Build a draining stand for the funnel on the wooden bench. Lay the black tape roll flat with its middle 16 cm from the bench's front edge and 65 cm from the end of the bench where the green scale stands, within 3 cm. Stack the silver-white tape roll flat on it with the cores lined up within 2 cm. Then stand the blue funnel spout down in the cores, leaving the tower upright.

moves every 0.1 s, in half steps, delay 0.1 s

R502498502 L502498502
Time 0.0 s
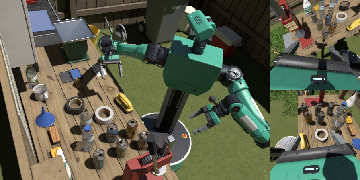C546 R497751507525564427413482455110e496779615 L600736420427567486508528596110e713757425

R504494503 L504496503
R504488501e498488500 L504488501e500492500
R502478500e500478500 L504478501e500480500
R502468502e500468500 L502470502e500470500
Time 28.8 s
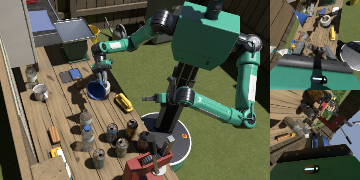C546 R487749487524548416581442489016e527755604 L543731452433561541573547549070e668729432

R551536501489476528500 L434564539493532505495e419516532
R549536501489476527500 L445552535493526503500
R547536500491478527500 L463538526495518503495
R542530501492482523500 L477524516497512504500
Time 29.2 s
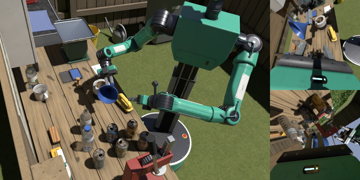C546 R498757487529547417591461509016e534757606 L528746461442562553581551529060e651732439

R534522502493486517500 L488514510498506502495
R520512502496490511500 L495506505498504500500
R508504501 L499502504500502500495
hold
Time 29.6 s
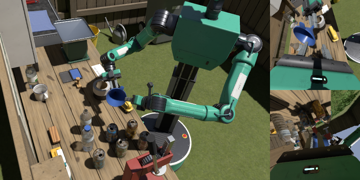C546 R505763487531548418594474521016e539757608 L524750463445562556582553522050e646732441

L502498500500500500495
hold
hold
hold
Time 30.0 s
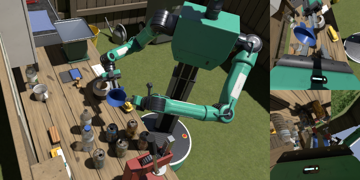C546 R504763487531548418594475521016e539757608 L523750463445562557582553522040e645732441

L504496503
L506496503
L506496503
hold
hold
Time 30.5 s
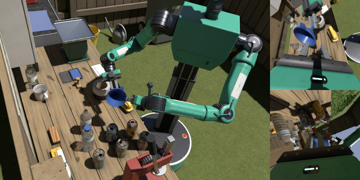C546 R504763487531548418594475521016e539757608 L524750463445562556582553522040e646732441

L494510509
L487524516500498500486
L480532521
L478532522502500500500
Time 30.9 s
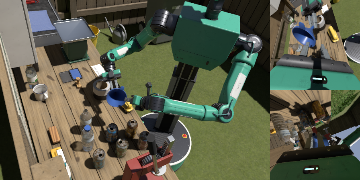C546 R504763487531548418594475521016e539757608 L522752465445562556582553522032e644733442

L480528523
L484520520
L492510513
hold
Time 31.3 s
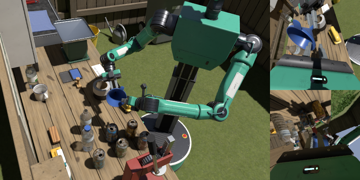C546 R504763487531548418594474521016e539757608 L517759469445561557582552523026e640735446

hold
L504498501500500500494
hold
hold
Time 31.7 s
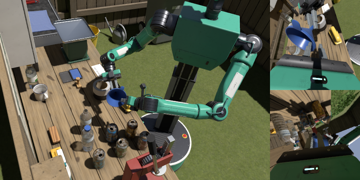C546 R504763487531548418594475521016e539757608 L517759470445561557582552523020e640735447

hold
L504498503498500502480
L502498502
R504498501500500500505 L501500504500500500500
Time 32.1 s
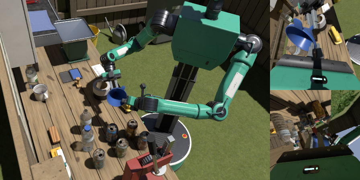C546 R504763487531548418594475521016e539757608 L517759470445561556582553523008e640735447

hold
hold
hold
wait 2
R504496501500500500539
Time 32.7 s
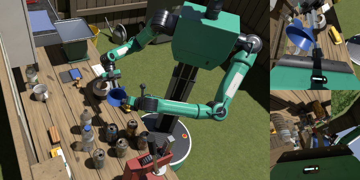C546 R504763487531548418594475521016e539757608 L516760470445561557582553523008e640735447

hold
hold
hold
L504496501
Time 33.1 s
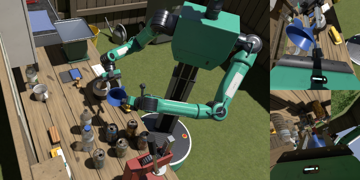C546 R504763487531548418594475521055e539757608 L516760470445561556582553523008e640735447

hold
R500494510
R494486523
R489476539
R485470550
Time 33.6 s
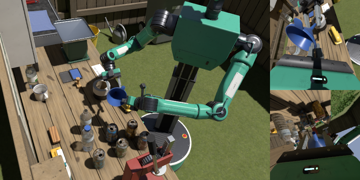C546 R504762489531548418594475521055e539756609 L516760470445561557582553523008e640735447

R484460546502502500495
R485444528506502501500e476484512 L502494500496500501500
R487428504508504501495e448484497 L498490500487502504500
R491416482510504502500 L496486497481504505500
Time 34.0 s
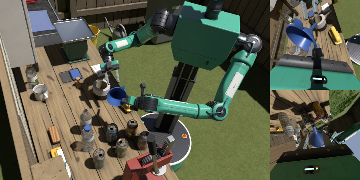C546 R500753498530550419595475520050e537751614 L516759470445562556582553522008e640735446

R489412472512506502494 L494482497475504506500
R485412469514506502500 L494476497468504509500
R479412472516506503500 L494474499464504508500
R472414475518508501500 L494472497464504508500
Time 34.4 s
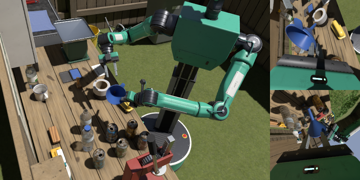C546 R496734493526558423596474513040e517745610 L515756469443569545580560509008e639730443

R459424477520510502500 L492472499464506508500e488472488
R447444480522512504500 L492474497464506510500e488474490
R454472482518510503500 L492474497464504510500e488472490
R481504478512506502500 L494472497464504508500
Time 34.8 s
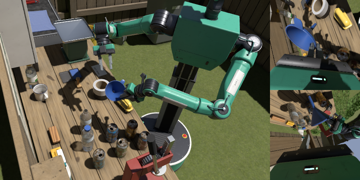C546 R487718487520570431597475502040e492730602 L512750468440575527576564488008e637724440

R501516482 L494472497464506508500
R505508493 L494472497464506508500
L494470499464504508500
L492470499464504508500
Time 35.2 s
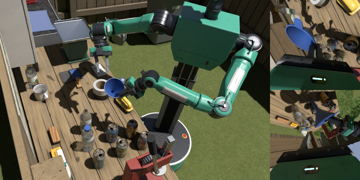C546 R484720483517573434597475498040e487726599 L510745467436576508571563467008e635716437

L490470498464504510500
L492470497466504510500
R504498501 L494472497470504507500
L496478497475504506500e487486502
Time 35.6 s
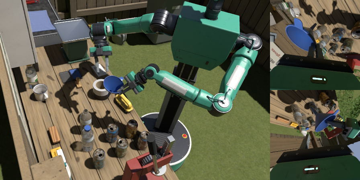C546 R484720483517573434597475498040e487726599 L508739466431572490565556448008e632710436

L498482500483504505500
L500490502489502502500
L502494502494500501500
hold
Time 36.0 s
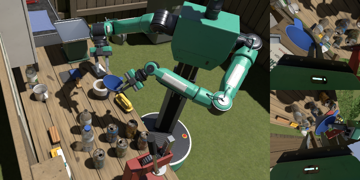C546 R484720483517573434597475498040e487726599 L507735466429567482562549439008e630707435

hold
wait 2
R504496501
hold
hold
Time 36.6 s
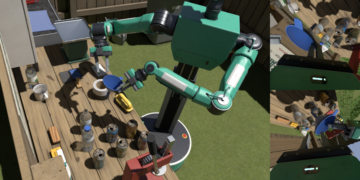C546 R484720483517573434597475498040e487726599 L507735466428567481562549439008e630707436

hold
R508506491504500503500
R512516480505502505486
R513524474505502507500
R511528473505500505500
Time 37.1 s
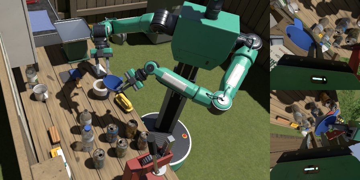C546 R485722481516575436597477497036e485723598 L507735466428567481562549439008e630707436

R508526475504500503500
R507520483
R507510493
R504502499
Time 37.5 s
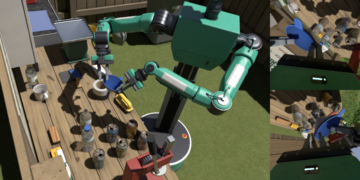C546 R486728475514577438598480496026e481720595 L507735465429567481562549439008e630707436

hold
R504498503500500502494
R504498501
hold
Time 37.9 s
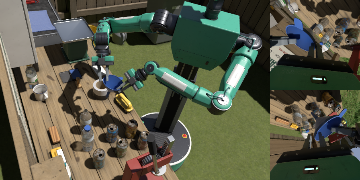C546 R486728475513577438598480496022e481720595 L507735466428567481562549439008e630707436

hold
R504498503500500500480
hold
R504498501
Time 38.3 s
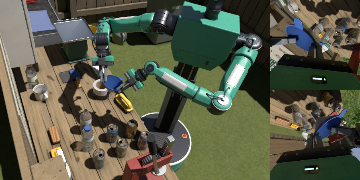C546 R486729475513577438598480496009e481720595 L507735466428567481562549439008e630707436

R504498501
hold
hold
L502498502500502500523
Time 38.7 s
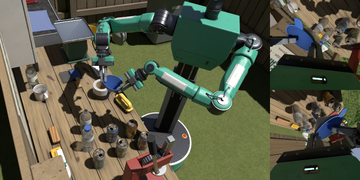C546 R486729474512577438598481495008e481720595 L507735466429567480563549439008e630707436

hold
hold
hold
L506496501
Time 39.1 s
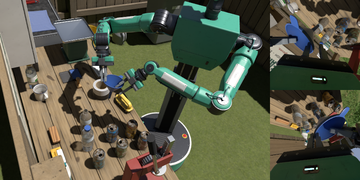C546 R486729474513577438598480496007e481720595 L506735466429567481562549439031e630707436

L517484505502500500500
L531472510
L543462512504500501500
L547458508508498501500
